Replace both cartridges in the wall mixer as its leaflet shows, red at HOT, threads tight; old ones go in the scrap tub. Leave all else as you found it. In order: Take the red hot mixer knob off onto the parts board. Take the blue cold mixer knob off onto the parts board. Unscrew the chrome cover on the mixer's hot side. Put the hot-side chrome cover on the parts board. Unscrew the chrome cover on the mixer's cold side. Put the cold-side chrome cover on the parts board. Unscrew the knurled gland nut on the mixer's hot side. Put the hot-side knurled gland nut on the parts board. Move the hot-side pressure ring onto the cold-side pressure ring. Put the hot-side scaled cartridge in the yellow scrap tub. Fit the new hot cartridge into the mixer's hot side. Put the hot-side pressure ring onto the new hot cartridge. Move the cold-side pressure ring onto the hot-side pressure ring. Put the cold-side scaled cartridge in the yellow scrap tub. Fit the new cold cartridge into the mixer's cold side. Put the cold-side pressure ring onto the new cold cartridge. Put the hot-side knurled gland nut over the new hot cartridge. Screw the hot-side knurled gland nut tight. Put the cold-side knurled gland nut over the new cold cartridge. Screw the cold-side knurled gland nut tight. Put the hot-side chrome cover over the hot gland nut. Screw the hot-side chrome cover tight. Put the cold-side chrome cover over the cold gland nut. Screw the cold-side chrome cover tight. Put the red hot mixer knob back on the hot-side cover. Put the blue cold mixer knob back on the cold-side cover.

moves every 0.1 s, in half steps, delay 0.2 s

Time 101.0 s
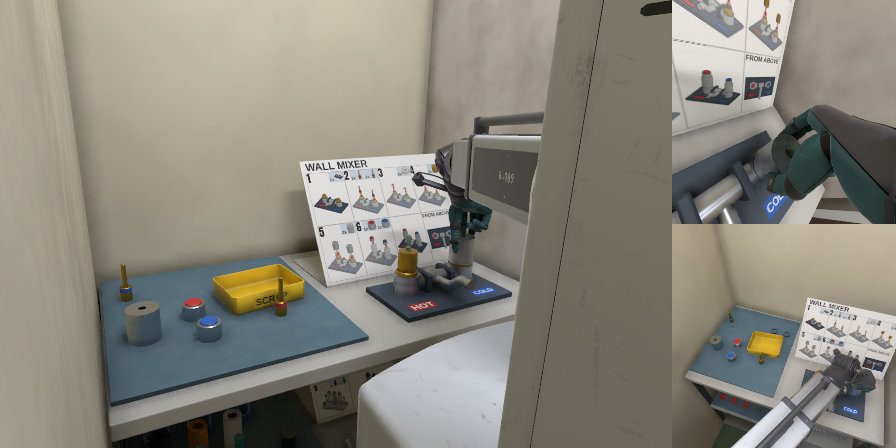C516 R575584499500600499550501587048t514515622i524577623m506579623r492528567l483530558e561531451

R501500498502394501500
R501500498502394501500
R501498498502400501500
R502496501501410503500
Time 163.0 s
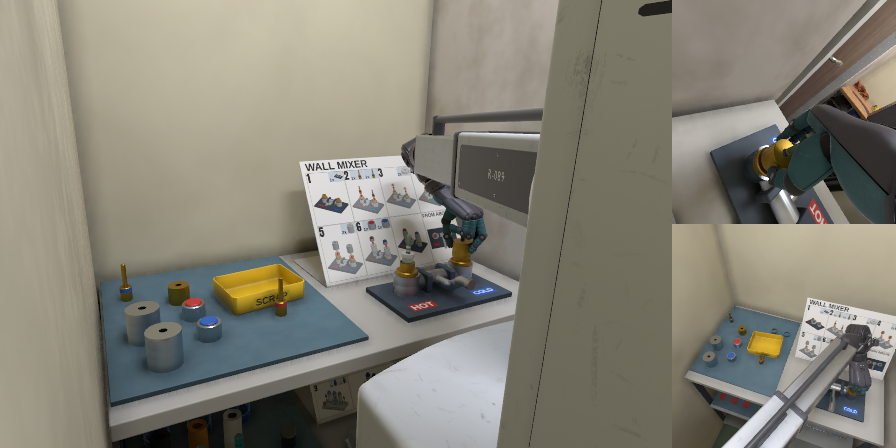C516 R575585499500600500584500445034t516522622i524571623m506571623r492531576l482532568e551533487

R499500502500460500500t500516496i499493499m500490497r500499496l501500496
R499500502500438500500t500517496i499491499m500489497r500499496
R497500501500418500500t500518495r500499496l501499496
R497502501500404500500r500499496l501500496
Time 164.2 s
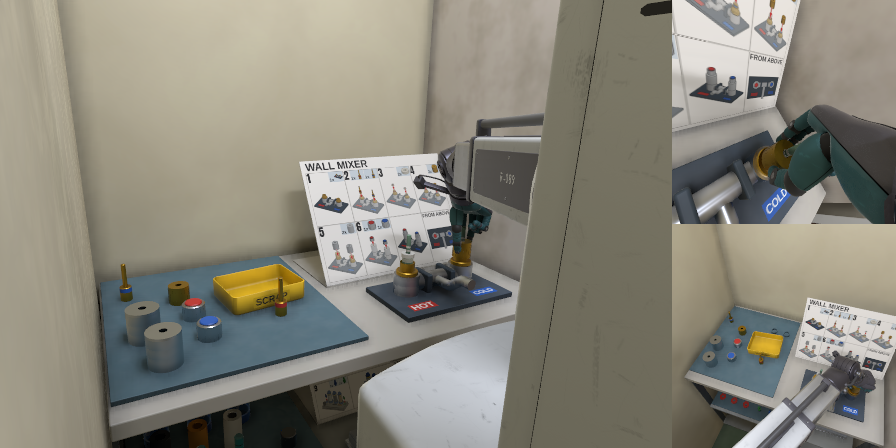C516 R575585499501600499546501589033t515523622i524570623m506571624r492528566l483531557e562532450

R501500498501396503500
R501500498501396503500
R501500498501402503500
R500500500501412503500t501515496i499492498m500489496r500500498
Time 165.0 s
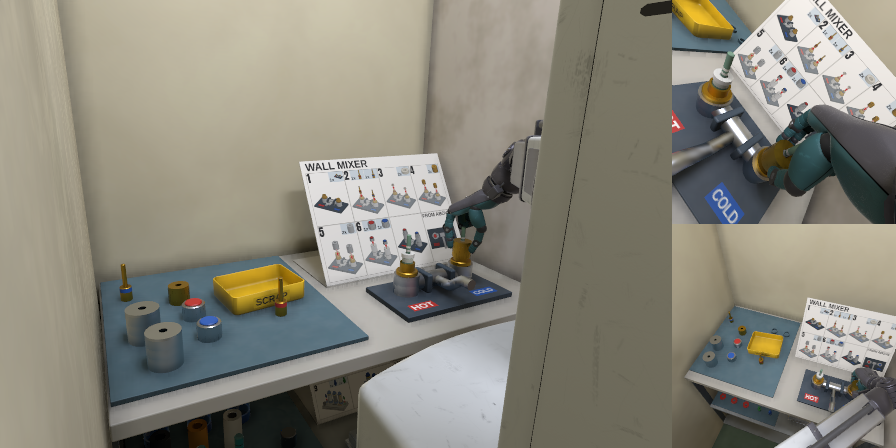C516 R575585499501600501425500566034t515522622i524571623m506571623r492528565l483531557e591532458

R500500500497510501500t499499500i500501500m500501500r500500499
R499500502497522501500t500498500i500502500m500502500
R499500502500540500500t500494500i500506500m500506500r500500501l500500502
R499500502500562500500t500492500i500509500m500509499r500500503l500499505
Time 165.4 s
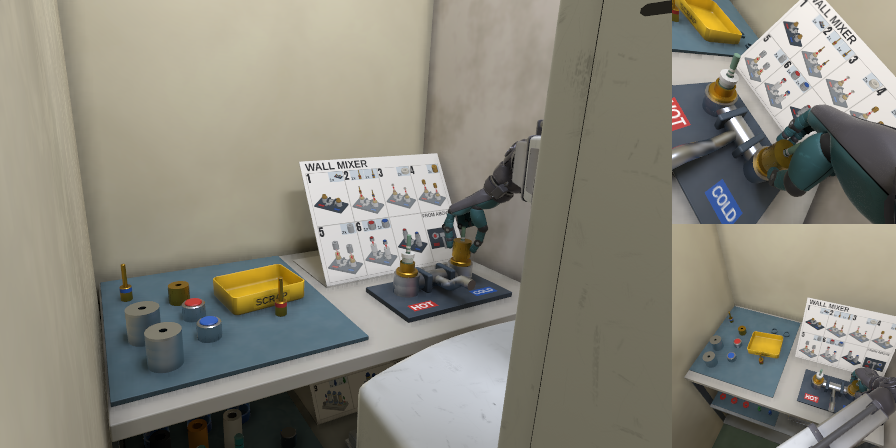C516 R575585499500600500425500566037t514521622i524573623m506574624r492528566l483531557e592532460

R497502501500582500500t500494500i500507500m500506499r499502506l499501507
R496502502500596500500r499502506l500500507
R496500502501602498500r500501505l499502508
R498498503501604498500t501500500r500500504l500501506
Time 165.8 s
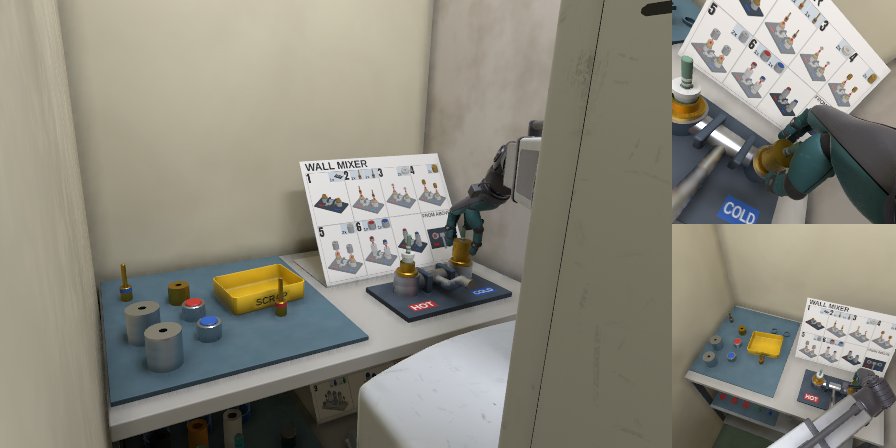C516 R575585499500600499464501593052t514514622i524581623m506581623r492529571l483531562e585532452

R498498503501606498500r500501503l500501505
R498500503501606498500r500501502
R500500504499606497500r500501502l500501502
R500500504499606497500l500501502
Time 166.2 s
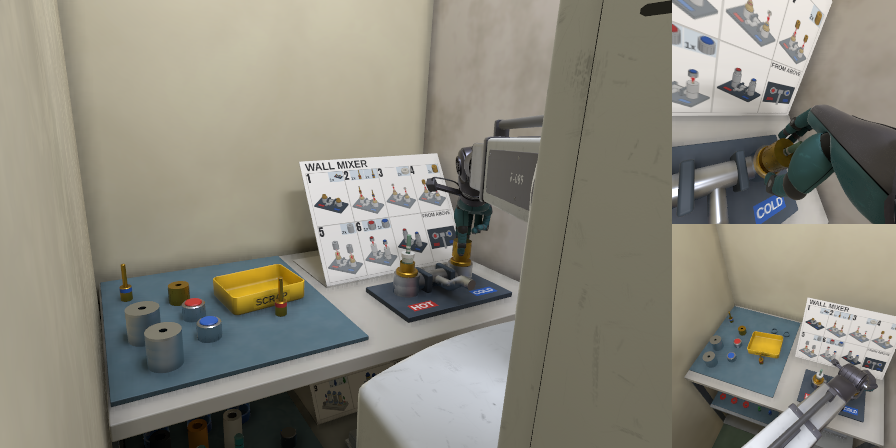C516 R575585499499600499538501592052t515514622i524581623m506581623r492530576l482532569e569532447

R500498504499606497500
R501500503499606497500i500502500
R501500503497606498500t500504500i500498500m500496500
R501500503497606498500t500505500m500495500
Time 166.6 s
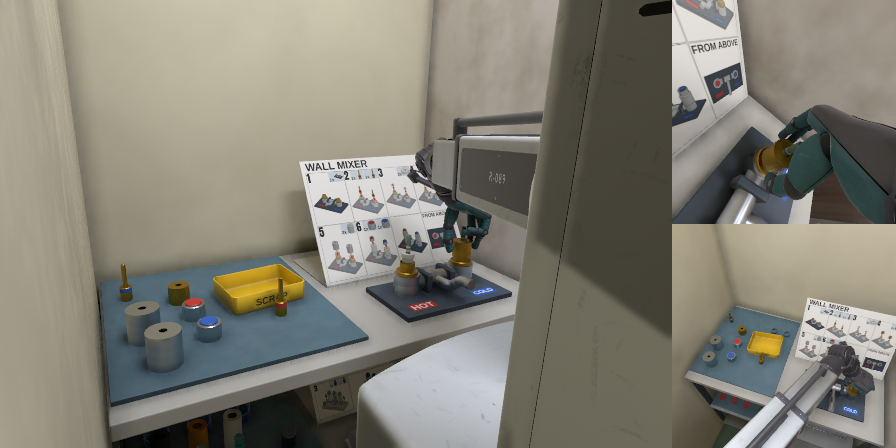C516 R575585499499600501591501540052t515514622i524581623m506581623r492531578l482532570e554532457

R501500503497598498500
R501500503498586499500i500497500m500495500
R501500503498566499500i500497500m500495500
R502498501497544501500m500495500
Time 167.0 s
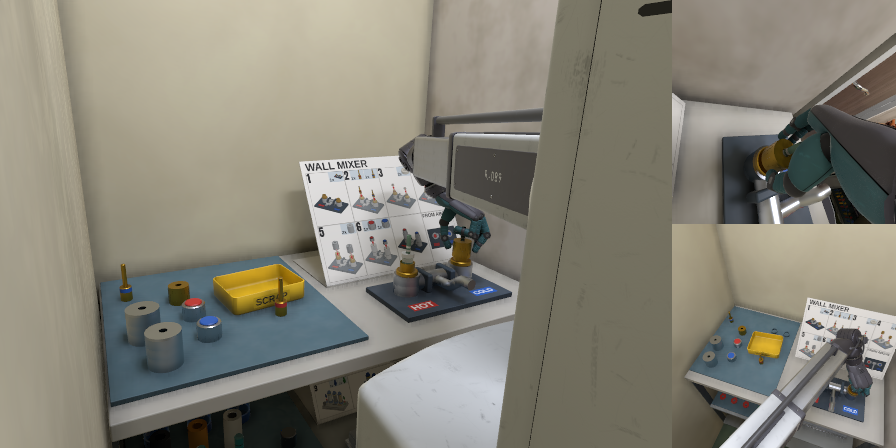C516 R575585499500600501593500463044t515518622i524579623m506576623r492531578l482532570e549532481

R500498500497522501500t500501500i500495500m500495500
R500500500497504501500t500503500i500494500m500501500
R499500502500490500500t500505500i500493500m500501500
R499500502500478500500t500505500i500493500
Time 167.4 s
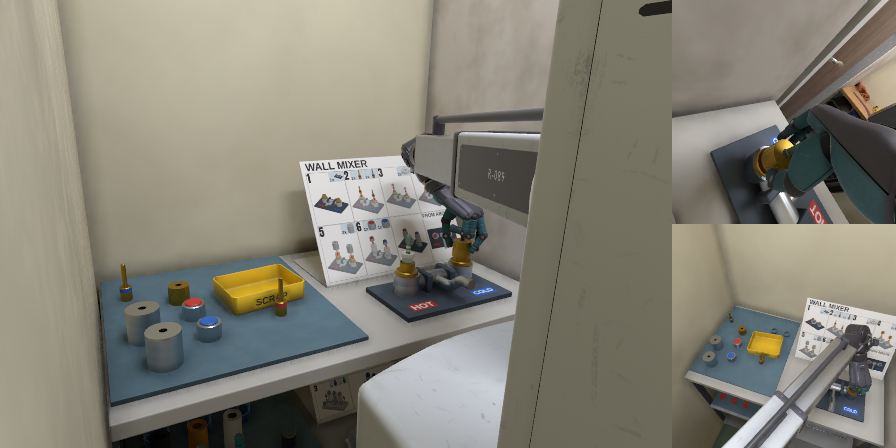C516 R575585499500600500583500445039t515519622i524575623m506572623r492531578l482532570e551532486

R499500502500460500500t500501500i500496500m500499500
R499500502500438500500t500506498i499495499m500495499r500500498l501500499
R497500501500418500500t500513496i499493498m500492498r500499496l501499496
R496500500500404500500t501517495i499491498m500491497l502499496
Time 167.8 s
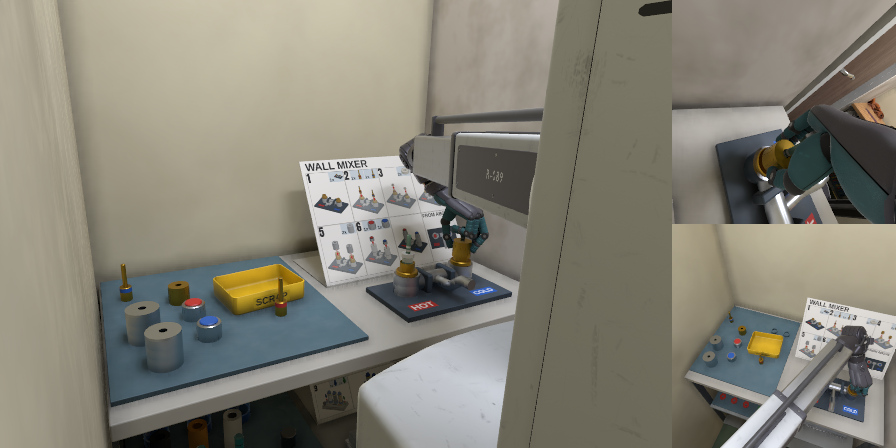C516 R575585500500600500593500464035t516521623i524570624m506574623r492531578l482532570e550532483

R497498498500396500500r500499496l502499496
R497498498503394499500t500516496i499490499m500491498r500499496l502499496
R498498499503394499500t499516496r500499496l501499496
R498498499502394501500i499490498r500499496l501499496
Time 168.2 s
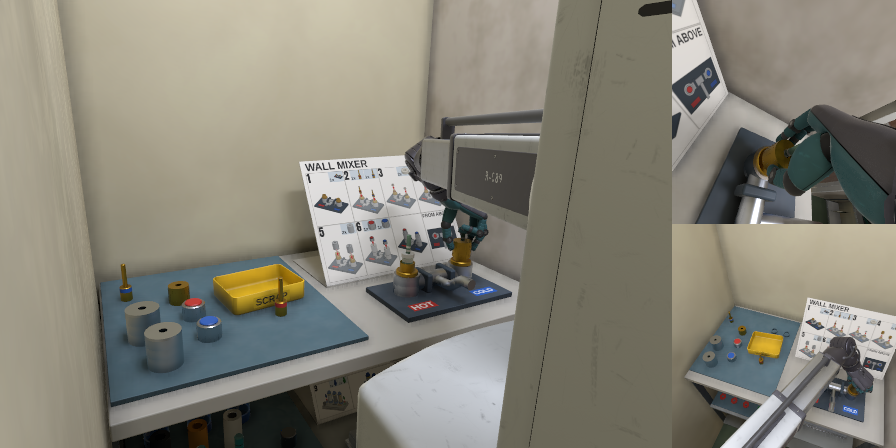C516 R575585500500600499591501541032t517524622i524570623m506572623r492530574l483531565e552532460

R499498497502394501500r500499496l501499496
R499498497502394501500m500491497r500499496
R499498497502394501500r500499496l500500498
R501498498502396501500i498490498r500499496
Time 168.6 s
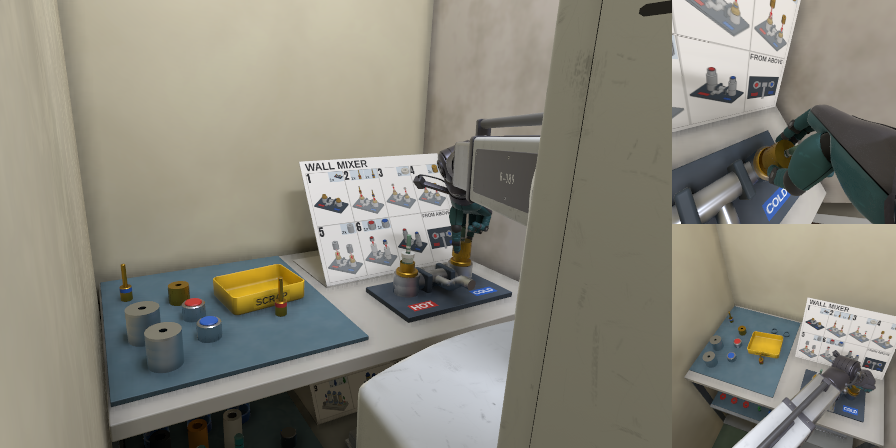C516 R575585499500600499546501589032t516524622i524570623m506572623r492529570l484530560e562532450

R501498498503396502500
R501498498501394503500r500500496l500501499
R503498499501402503500
R502498501501412503500t500514496i499491498m500492497r500500498
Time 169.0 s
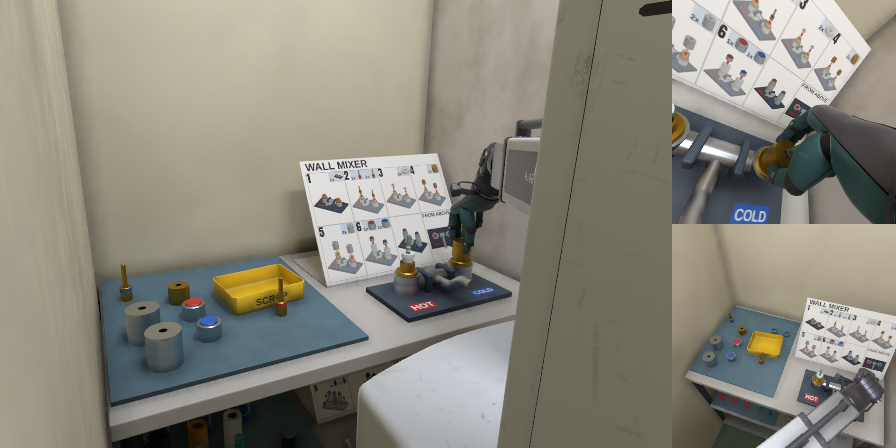C516 R574585499501600499463501593032t516524622i524570623m506572623r492528567l483530558e583532450

R502498501501434503500t500507498i500496499m500496499r499500500
R502498501499456502500t499500500i500501500m500501500r500500501l500499501
R502498501499476502500t499500500r500500501
Rt499499500i500501500m500501500
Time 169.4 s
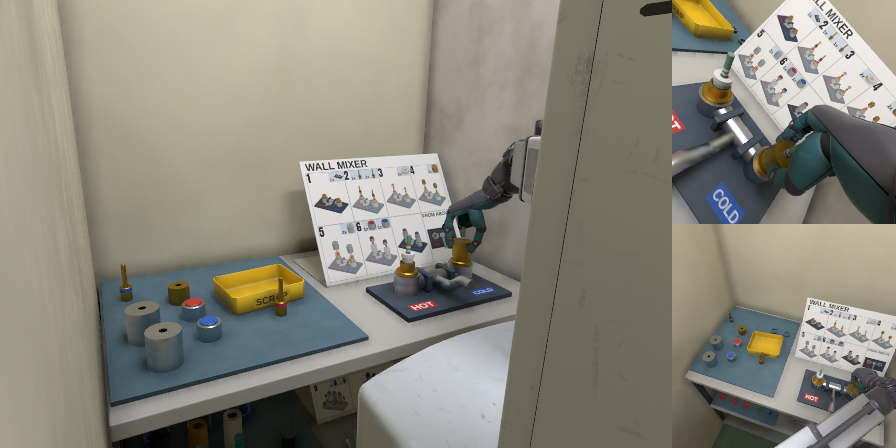C516 R575585499501600500423500564034t516523622i524570623m506572623r492528566l483530557e592532460

Rm500501500
Rt499498500i500501500m500502500
Rt499495500i499506500m500505500r500500502l500500502
Rt499492500i499511500m500508500r500500503l500501505
R497500501500502500500i499509500m500506500r499503506l499503507
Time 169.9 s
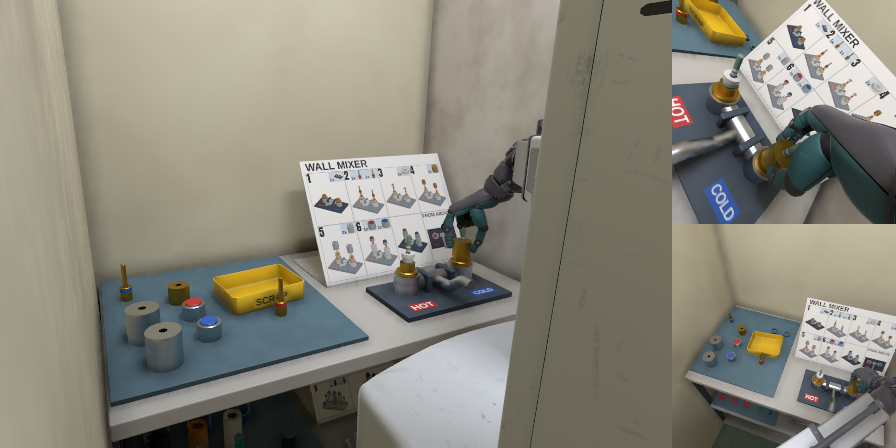C516 R575584499500600500421500561037t516521622i524572623m506574623r492528567l483530558e593532461

R497500501500504500500t500496500i500504500r499502507l500502508
R499500502500510500500t500499500r499502505l500501505
R499500502500520500500r500501503
R499500502500536500500r500501503l500501502
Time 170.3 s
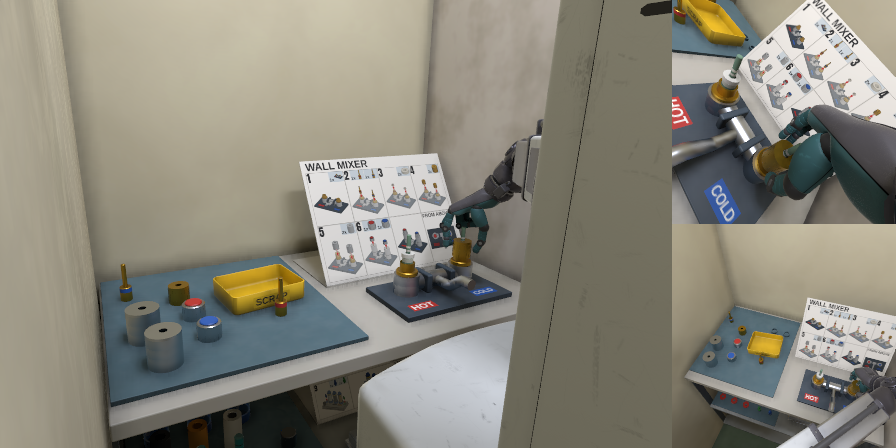C516 R575584499500600500422500563053t515514622i523582623m507581623r492530574l482532565e592532460

R497502501500556500500l500501502
R497502501500578500500l500501504
R497500501498594499500
R499500502501602498500l500500502
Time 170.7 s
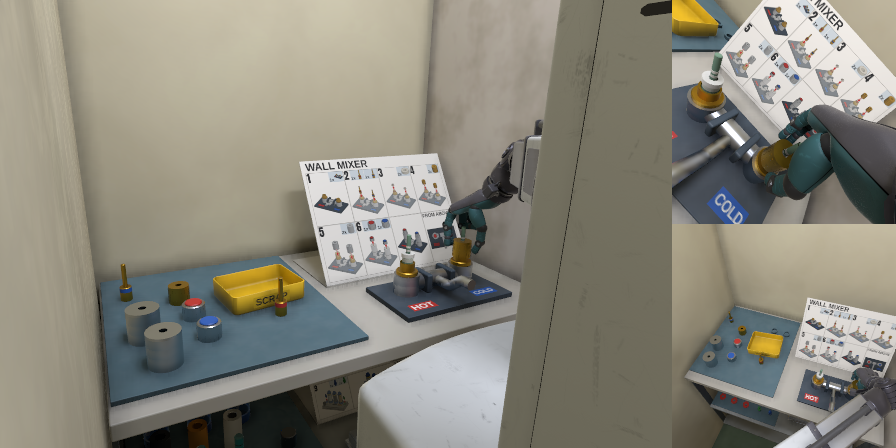C516 R575585499500600500440500580052t515514622i524581623m507581623r491531577l482532568e589532455

R498500503501604498500
R498498503501604498500
R498498503501606498500
R498500503499606497500
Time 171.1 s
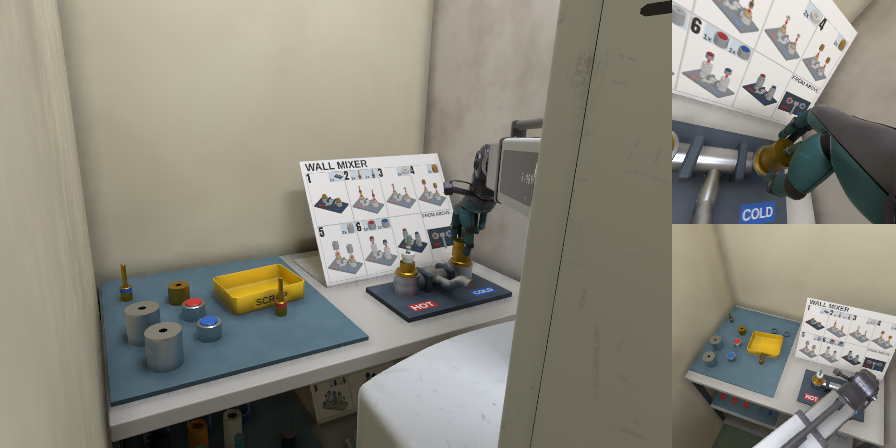C516 R575585499499600499516501599052t515514622i524581623m507581623r491531578l482532570e570532447

R500500504499606497500
R501500506499606497500
R501500506499606497500
R501500503497606498500t500503500i500497500m500496500
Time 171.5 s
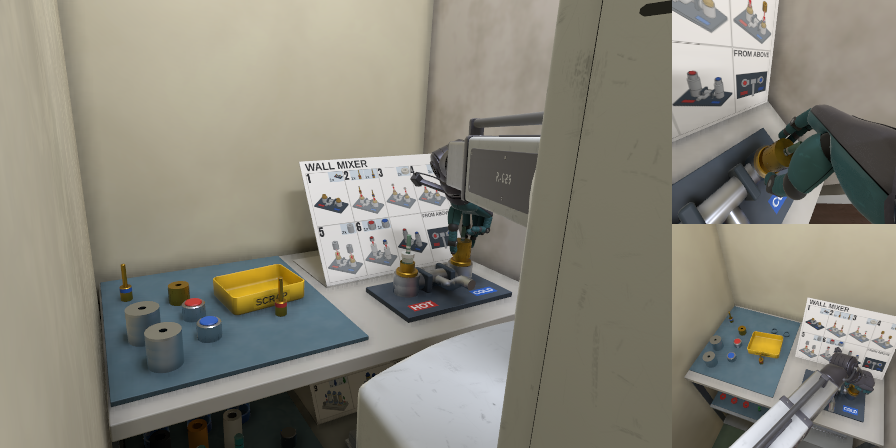C516 R575585499498600500580501560052t515514622i524581623m507581623r491531578l482532570e555532457

R501500503497606498500t500505500i500496500m500494500
R501500503497600498500t500504500i500496500
R501500503497588498500i500496500m500494500
R502500501497570501500i500495500m500494500
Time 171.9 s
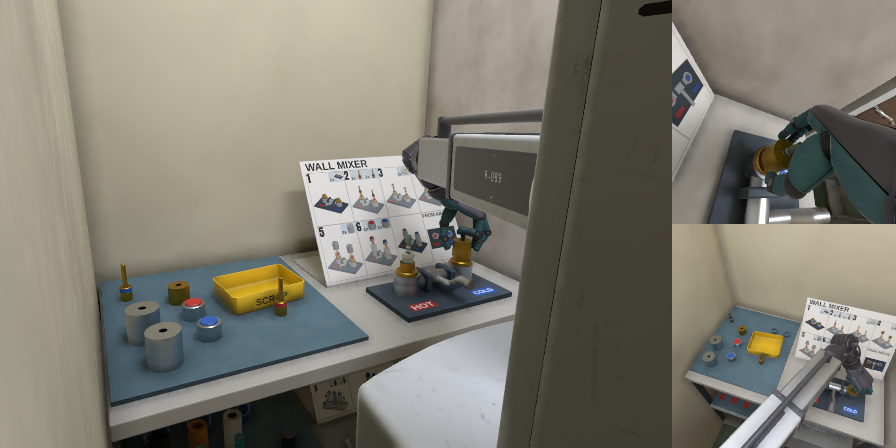C516 R575585499499600501600501497048t515516622i524579623m507578623r491531578l482532570e549532471

R500498500497548501500t500501500i500494500m500494500
R500498500497526501500t500502500i500494500m500499500
R499500502497508501500t500504500i500494500
R499500502499492502500t500505500i500498500m500501499
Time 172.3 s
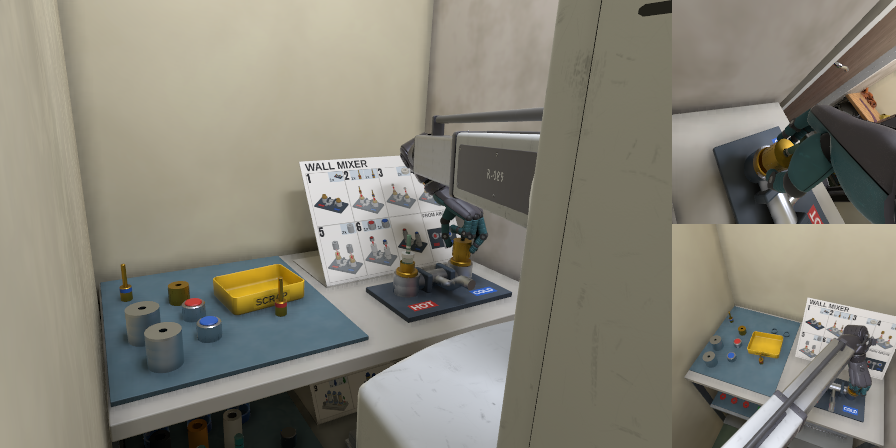C516 R575584499500600501585500447039t515519622i524573623m507572624r491531578l482532570e551532486

R499500502500480500500t500505500i500499500
R499500502500464500500t500503499i500495499m500497499
R497500501500444500500t500508498i499491499m500493499r500500497l501500499
R498500499500422500500t500514496i499488498m499490498r500499496l501499496
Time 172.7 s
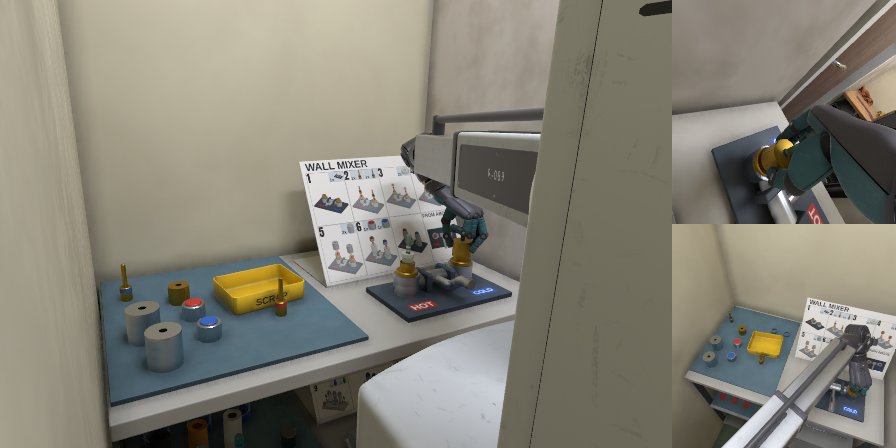C516 R575585500500600500587500451036t515521622i524572623m507574623r491531578l482532570e550532485

R497500501501406498500t501516495i498488498m499489497l502499496
R496500500501398498500m500491497r500499496l502499496
R496498500502394501500r500499496l501499496
R497498498502394501500t500516496r500499496l501499496
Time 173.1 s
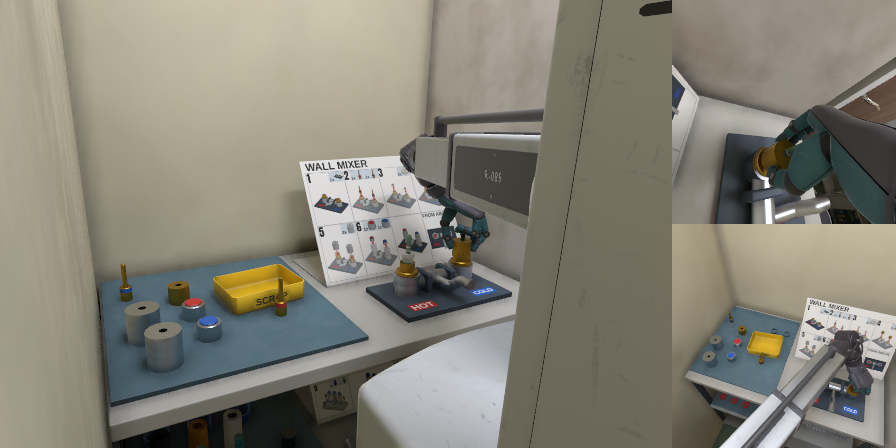C516 R575585500500600499600500510032t516523622i524569623m505571623r492530575l483531566e550532466

R497500498502394501500r500499496l501499496
R497498498502394501500r500499496l501500496
R498498499502394501500
R499498497502394501500m500490497r500499496
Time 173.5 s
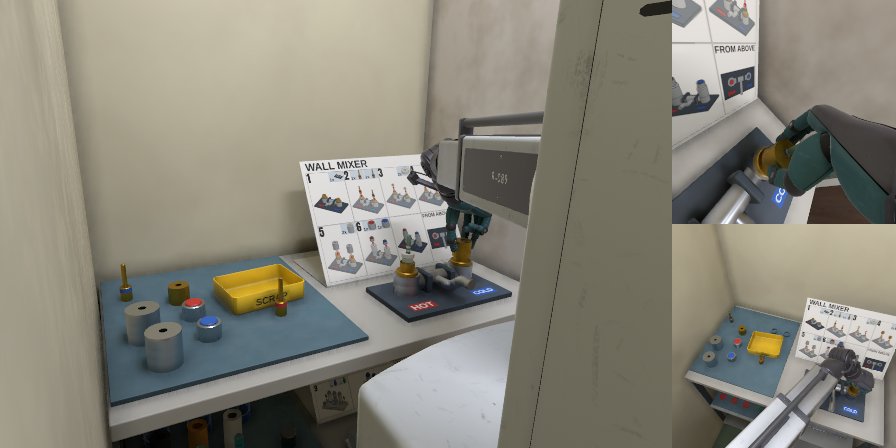C516 R575585500500600499572501569033t516523622i524570623m506572623r492529572l484530562e558532453

R499498497502394501500t501515496r500499496l500500498
R501498498502394501500
R501498498501394503500r500500496l500501499
R501498498501400503500
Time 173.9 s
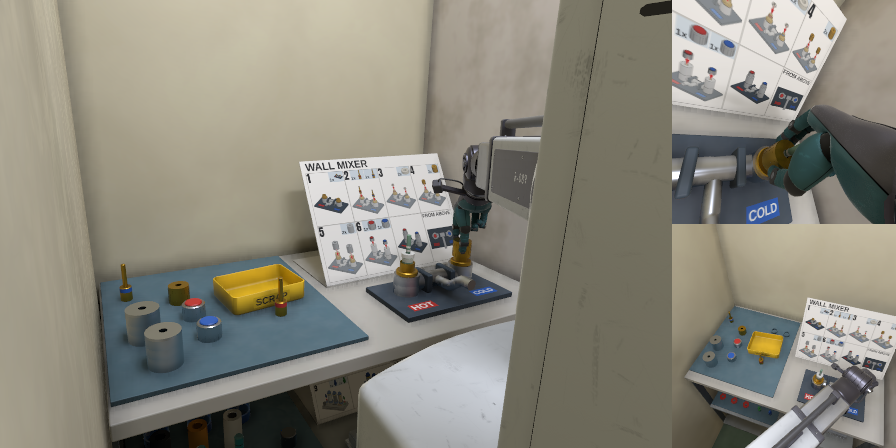C516 R575585499501600499494501600033t515523622i524570623m506572623r492528568l484530558e578532448

R500498500501410503500
R500498500501430503500t500508498i499495499m500495499r500500499
R500498500501452503500t500501500i500501500m500501500r500500501l500499500
R500498500499474502500t499500500
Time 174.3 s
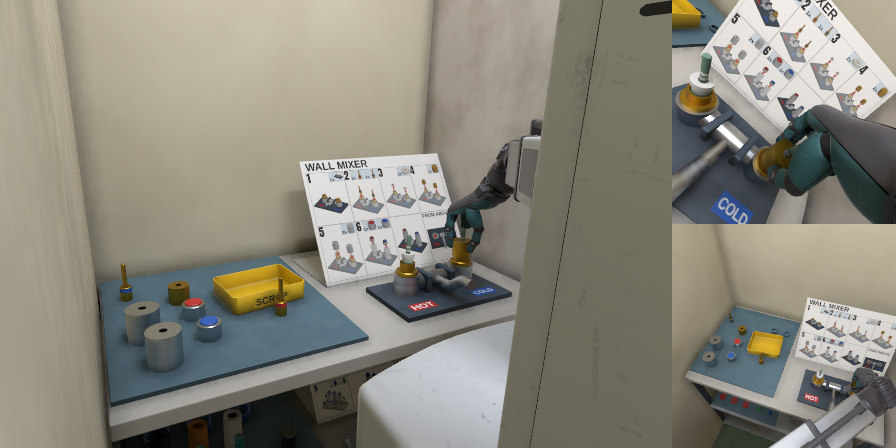C516 R575585499501600500433501574033t515523622i524569623m506572623r492528566l484531557e590532458

Rt500499500i500501500m500501500
R500500500499508502500i500501500m500501500
R499500502499520502500t500499500i500501500m500501500
R499500502500536500500t500496500i500505500m500505500r500500501l500500501
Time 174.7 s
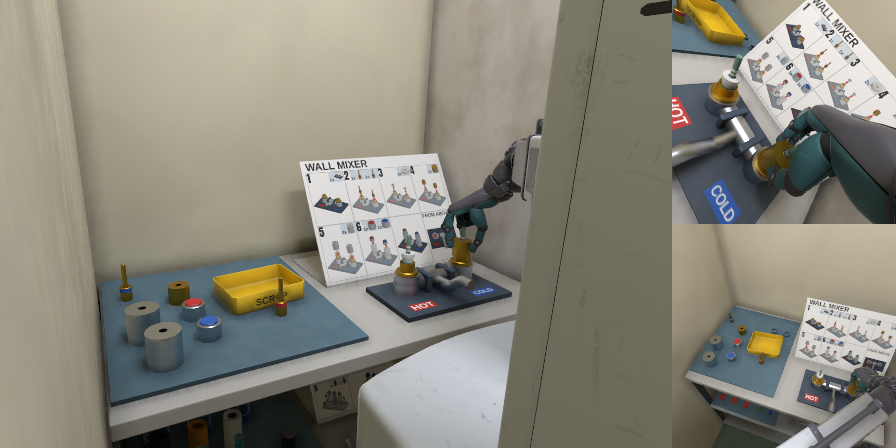C516 R575584499500600500421500562036t515521622i524571623m506574623r492528567l483530557e592532460

R499500502500556500500t500493500i500510500m500508500r500501505l500500502
R497500501500578500500t500493500r500501506l500501507
R497502501498594499500t500496500m500503500r499502508l499501507
R499500502499602497500i500501500r499502507l499501507
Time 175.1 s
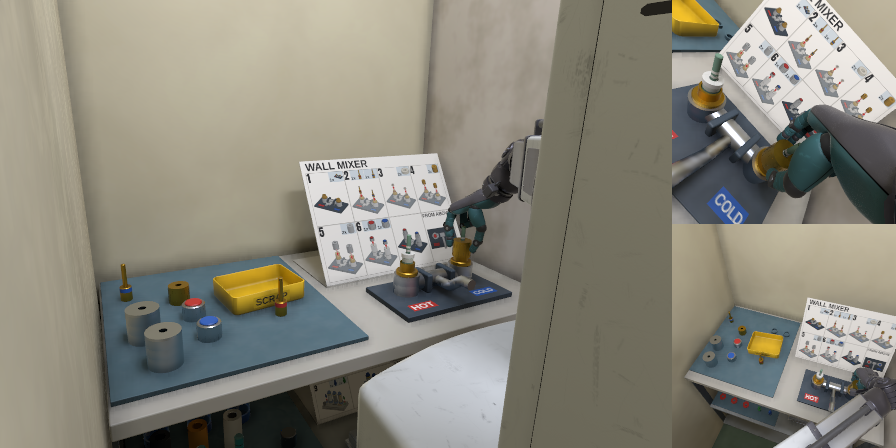C516 R575584499499600500446500584047t515516622i524578623m506580623r492529569l483530558e586532452

R498500503501604498500l499501507
R497500505501606498500l500501506
R498500503501606498500l500501505
R500500504501606498500
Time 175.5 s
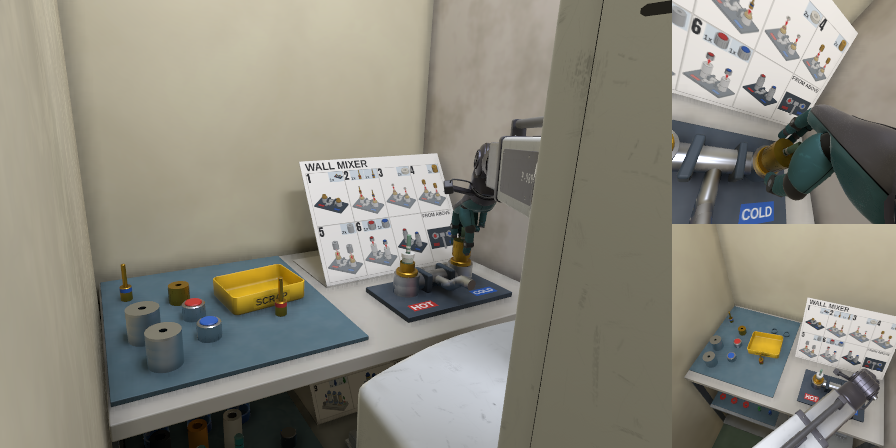C516 R575585499499600499516501599052t515514622i524581623m506581623r491531577l482531567e570532447

R500500504499606497500
R500500504498606496500
R501500503498606496500
R501500503499606497500t500503500i500501500m500496500
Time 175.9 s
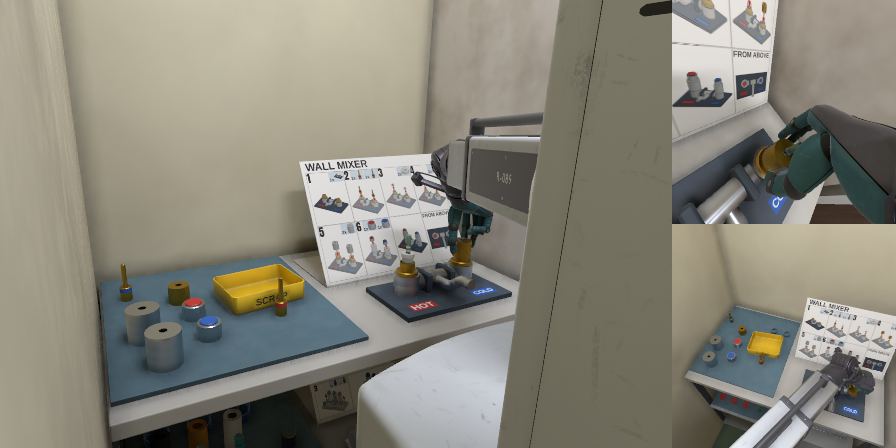C516 R575584499498600500580501560052t515514622i524581623m506581623r491531578l482532570e555532457

R501500503498606499500t500505500i500499500m500495500
R501500503497600498500m500495500
R502500501496590500500i500499500m500494500
R502498501497570501500m500494500
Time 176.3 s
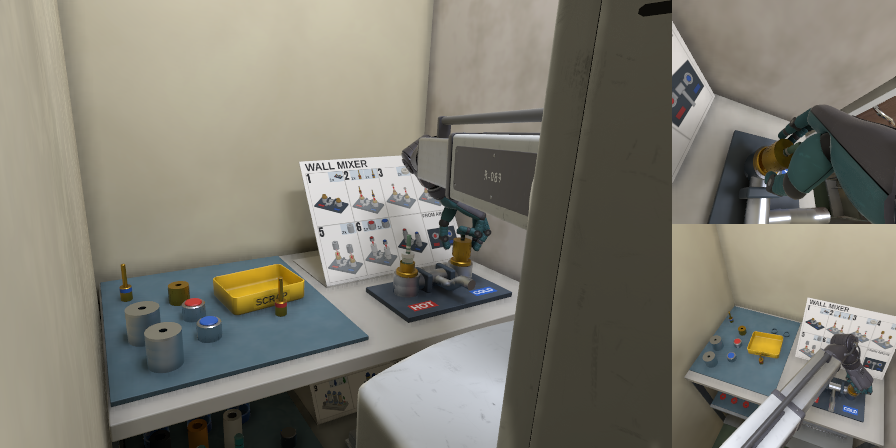C516 R575584499499600501600501498049t515516622i524581623m506578623r491531578l482532570e549532471

R502498501497548501500i500499500m500494500
R500500500498528499500t500501500m500499500
R499500502t500503500
Rt500504500
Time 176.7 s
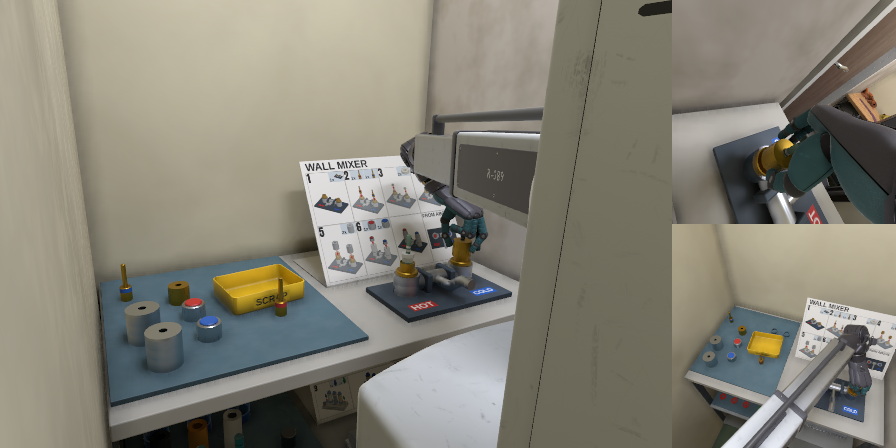C516 R575584499500600501584500446042t515519622i524580623m506572624r491531578l482532570e551532486

Rt500505500
Rt499505500i500504500
Rt500500499m500498499
Rt500506498i499500500m500494498r500500498l500501500
R500500500499496502500t501512496i499495499m500491497r500499496l501500497
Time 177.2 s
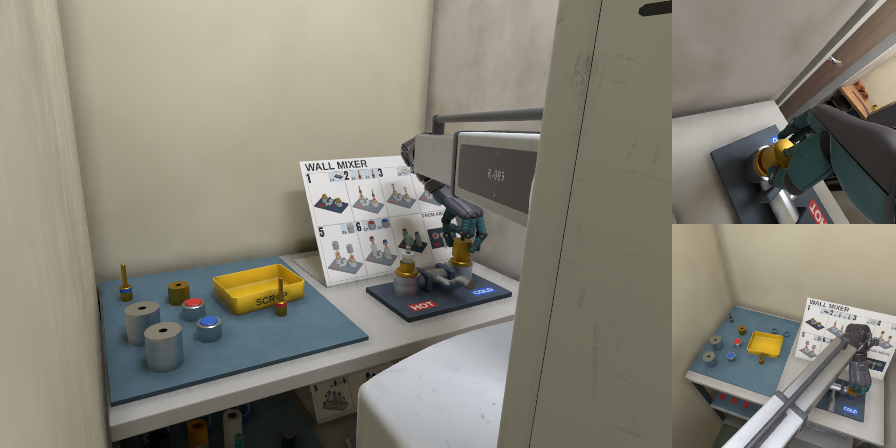C516 R575584500500600500583500444039t515522622i524580623m506574624r491531578l482532570e551532487

R500500500499490502500t501517496i499492500m500489497l502499496
R500500500500482500500t501515496r500499496l502499496
R500500500501464498500t500516496i500496500m500489497r500499496l502499496
R500500500500442500500m500488497r500499496l501499496
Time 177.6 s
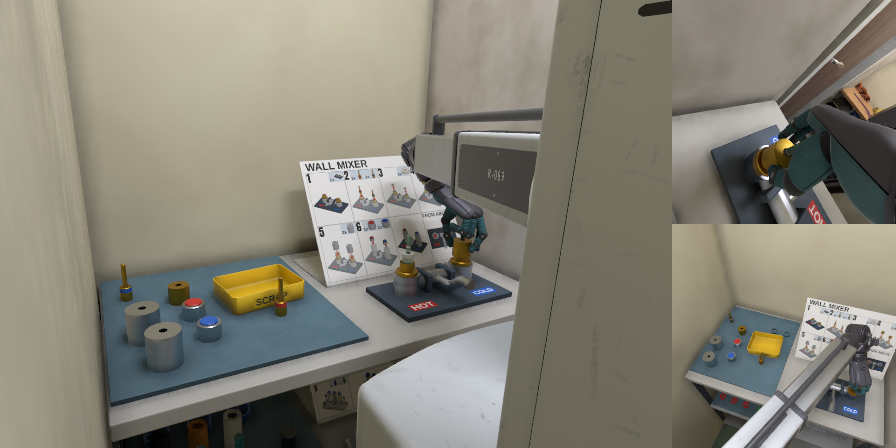C516 R575584500499600500585500447036t516524621i523578623m506573623r491531576l482532567e551532486

R500500500500422500500r500499496l501499496
R500500500500406500500r500499496l501499496
R500500500503398499500r500499496
R500500500503394499500r500499496l500500498
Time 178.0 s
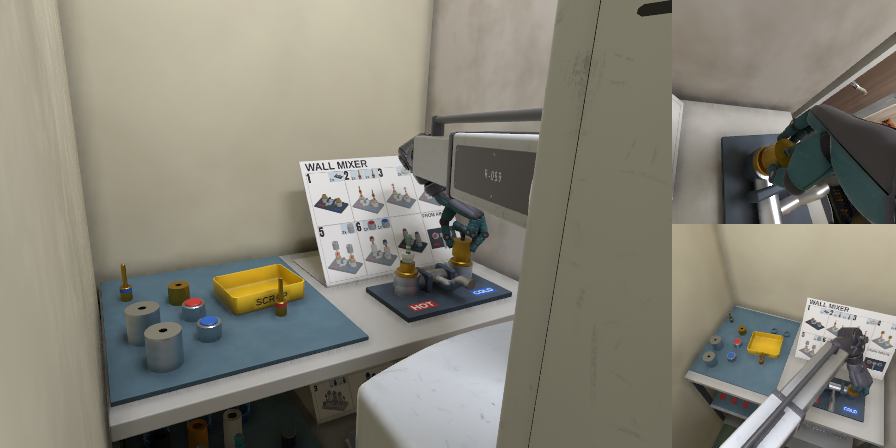C516 R575584499500600499600500492033t517524622i523574623m506572623r491529572l484530561e549532471

R500500500503394499500r500499496
R500500500502394501500
R498500499502394501500r500500496l500501499
R500500500502394501500
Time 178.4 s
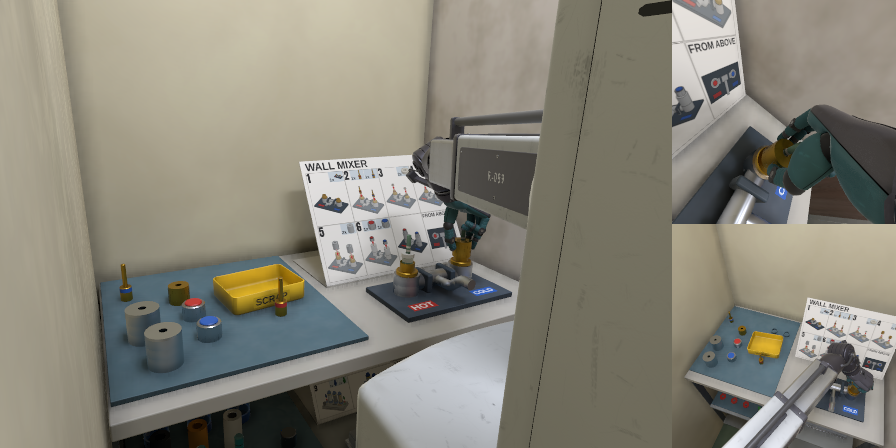C516 R575584499500600499578501563033t517525622i523574623m506572623r492528568l484530558e558532453

R500500500502396501500
R500500500503396502500
R499500502502394504500t498514496i500499500r500500497
R499500502501394503500
